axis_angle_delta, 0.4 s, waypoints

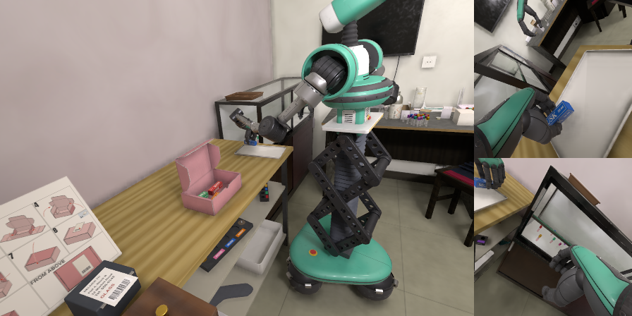R 353 -314 113, 10 1 -100, 99 13 10, 40, tips 15 19 124, 21 74 125, 4 74 125, -13 74 122, -27 77 109. L 522 76 56, 19 -3 -98, 14 99 0, 18, tips 16 -30 124, 21 -64 125, 4 -63 125, -12 -61 121, -27 -61 110. Base. Camera -314 1124 563, 62 -67 -41, -76 -64 -10

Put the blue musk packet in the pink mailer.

right position: -0.1 0.1 0.0; rotation: -0.93 -0.36 -0.02 0.1; gripper: 4.0; thumb: 0.0 0.0 0.0; index: 0.0 0.0 0.0; middle: 0.0 0.0 0.0; little: 0.0 0.0 0.0
left position: -4.3 8.9 6.1; rotation: 0.04 0.14 0.99 20.5; gripper: 0.4; thumb: -0.1 -1.0 -0.3; index: 0.0 0.6 -0.2; middle: 0.0 0.3 -0.1; ring: 0.0 0.1 0.0; little: 0.0 0.0 0.0
base: 0.0 0.0 0.0
